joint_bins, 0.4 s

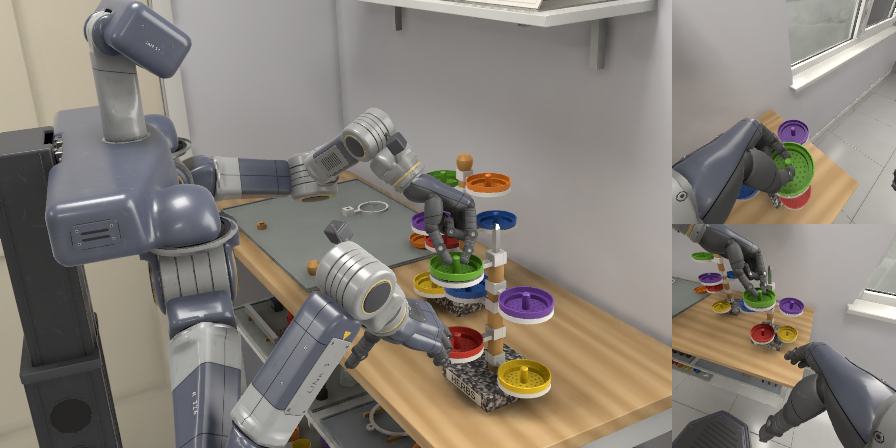R joints 94 55 -48 121 96 -104 22, 322 -292 1072, -13 48 -87, 99 12 -8, 96, tips 15 -12 123, 21 106 124, 4 106 125, -13 107 122, -28 104 102. L joints 5 82 -61 89 56 -79 72, 490 -142 1119, -11 -46 -88, -97 22 0, 3, tips 15 -34 124, 16 -59 126, 7 -45 62, -10 -42 56, -22 -41 51. Torso joints 585. Base. Camera 6 -1150 1631, 26 89 -37, 95 -31 -7

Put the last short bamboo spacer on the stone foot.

128 127 127 129 127 128 128 255 128 128 128 128 128 128 128 128 128 128 128 128 128 128 128 160 129 142 154 143 110 123 29 128 131 128 127 124 128 128 128 129 128 129 130 128 129 130 129 128 128 128
